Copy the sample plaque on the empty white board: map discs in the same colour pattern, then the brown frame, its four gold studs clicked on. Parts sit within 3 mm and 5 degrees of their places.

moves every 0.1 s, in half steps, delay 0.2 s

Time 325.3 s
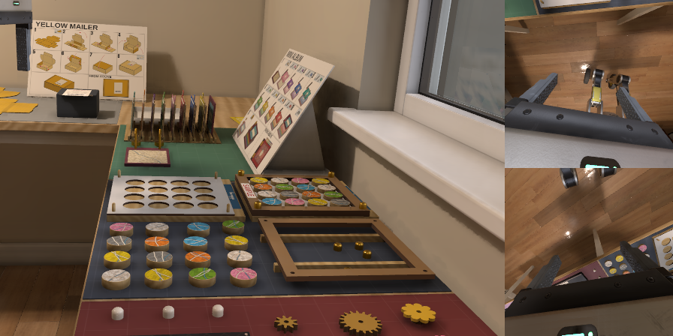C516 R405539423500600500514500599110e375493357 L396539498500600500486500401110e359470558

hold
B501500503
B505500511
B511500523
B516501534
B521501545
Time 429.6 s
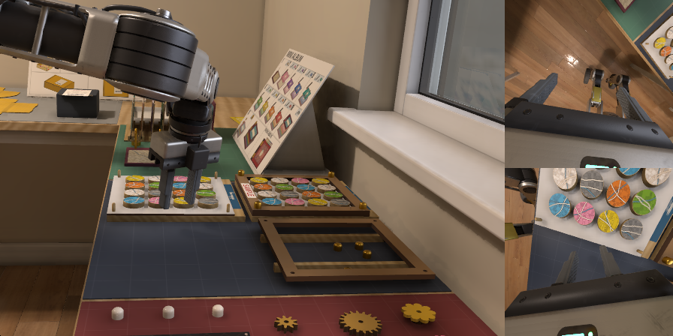C516 R472589486487598516577500564040e473519407 L385539561500600500562500421110e316470576

R607498445525538514500
R605498447526538512500
R597496451526534509500
R587498455521530506500
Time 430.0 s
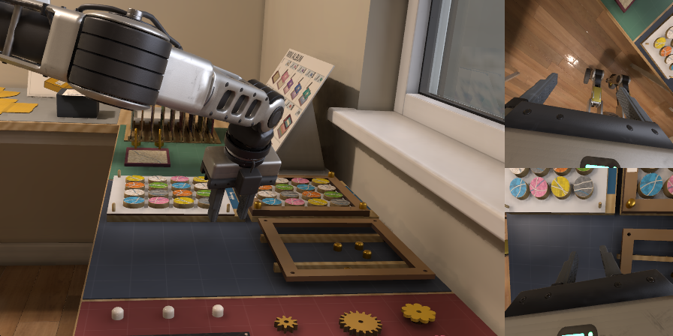C516 R497588472484590540593500537040e468519394 L385539561500600500562500421110e316470576

R565502467516522502500
R541506479512514501500
R522510491
R507512498
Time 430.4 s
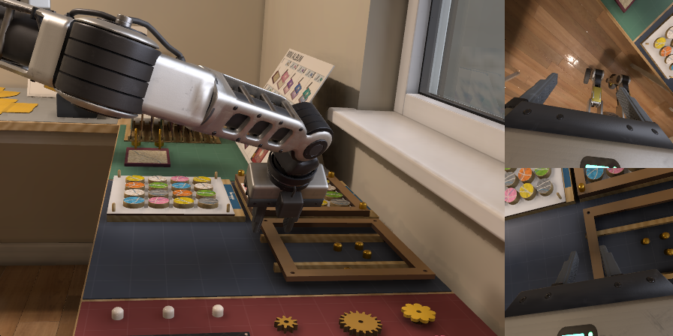C516 R512588464489583554598500520040e466520390 L385539561500600500562500421110e316470576

R500508500500502500500
R500504500
hold
hold
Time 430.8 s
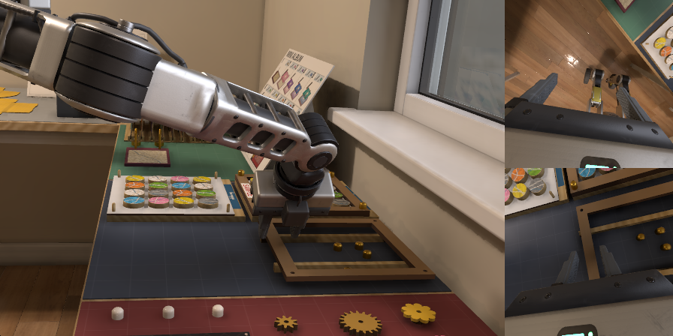C516 R515590463491582557599500517040e466522391 L385539561500600500562500421110e316470576

R500512500
R498522499
R497520500
R499510502500498500460
hold
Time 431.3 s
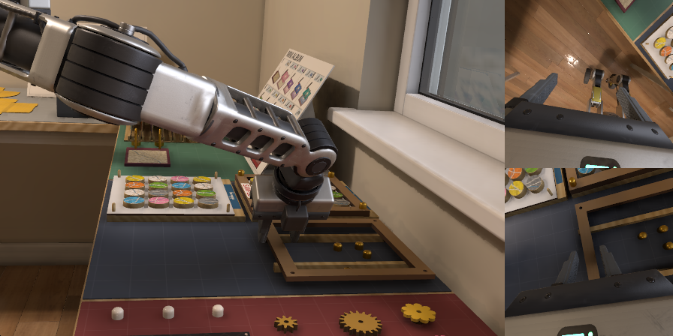C516 R515592463491582557599500516040e466523391 L385539561500600500562500421110e316470576

hold
hold
R501496498
R500480500
R494462505
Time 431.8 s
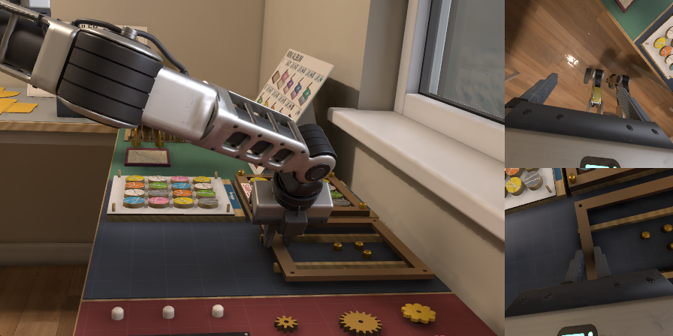C516 R515594463490582557598500517020e466523392 L385539561500600500562500421110e316470576

R472456521
R447460537e491472478
R420478553
R403492562
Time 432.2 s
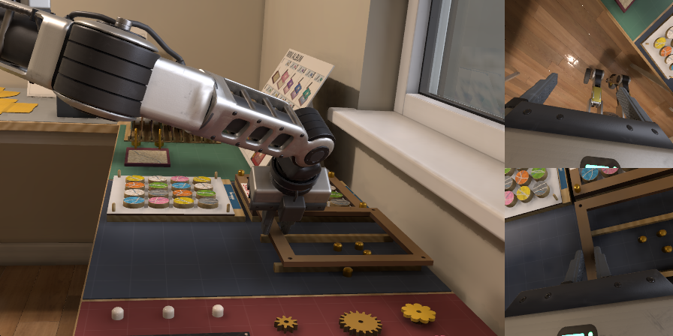C516 R513587465490582556599500517020e465521390 L385539561500600500562500421110e316470576

R395500569
R395500569
R394498570
R394498570
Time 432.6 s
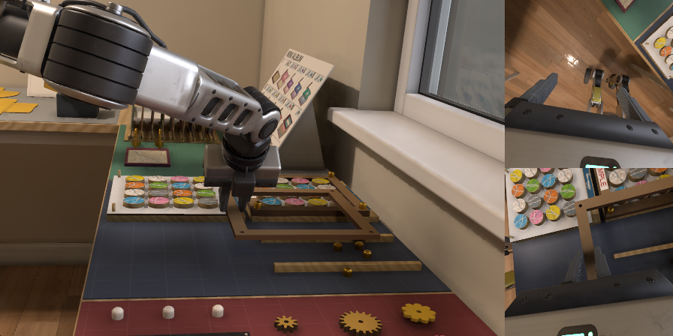C516 R494585478490582556599500517020e464518387 L385539561500600500562500421110e316470576

R394498570
R394500570
R394500570e525520566
R397500567e524522578
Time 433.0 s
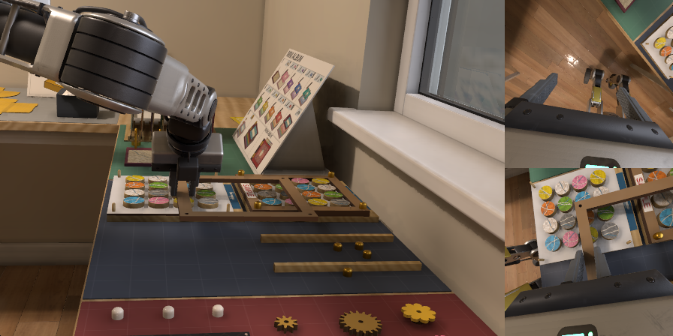C516 R471585493490582556598500517020e467520393 L385539561500600500562500421110e316470576

R405498563
R416500555
R439504541
R460510527
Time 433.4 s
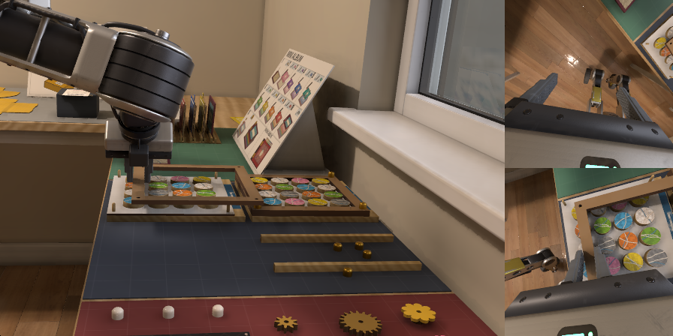C516 R450585508490582556598500517020e472525408 L385539561500600500562500421110e316470576

R480514513
R492514504
hold
hold
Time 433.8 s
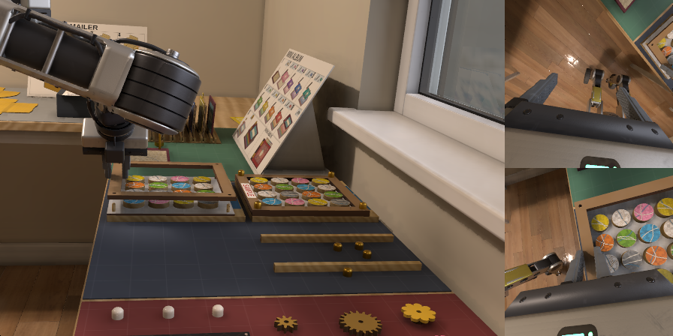C516 R440586515490582557599500517020e473530418 L385539561500600500562500421110e316470576

hold
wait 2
R502504501
R502508501
R500512500501500498500
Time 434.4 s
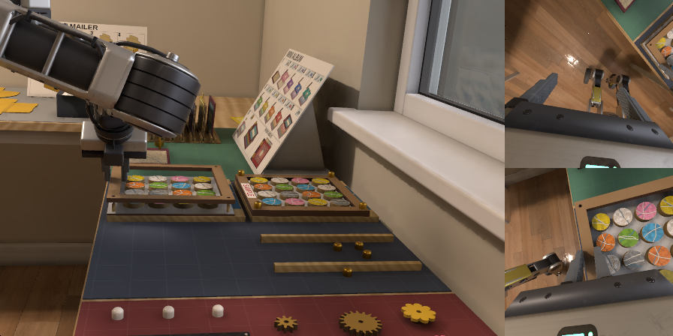C516 R440587515490582557598500517020e473531418 L385539561500600500562500421110e316470576

R500512500
R500514500
R500514500
R500512500
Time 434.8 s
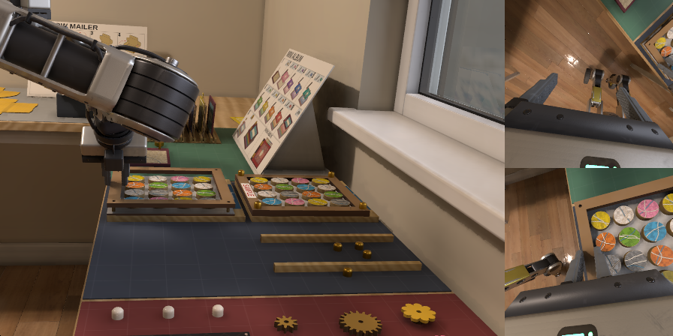C516 R440590515490582557599500517020e473532418 L385539561500600500562500421110e316470576

R500508500
R500506500
R500504500500500500510
R500502500500500500503
